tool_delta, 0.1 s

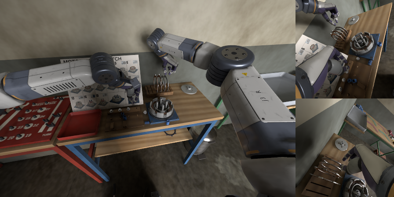R 127 305 601, -8 99 11, 99 6 13, 4, tips 15 33 124, 16 61 126, 7 43 74, -10 40 66, -22 39 60. L -64 329 372, 0 100 1, -53 0 -85, 2, tips 15 -34 125, 16 -59 125, 7 -44 75, -10 -40 66, -21 -39 60. Base. Camera 1307, 0 65 76, 100 0 0

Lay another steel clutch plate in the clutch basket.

R514500507489499494501t500499500i500500500m500500499r500501499l500500500 L500500500500500500501t500500500i500500500m500500500r500500500l500500501
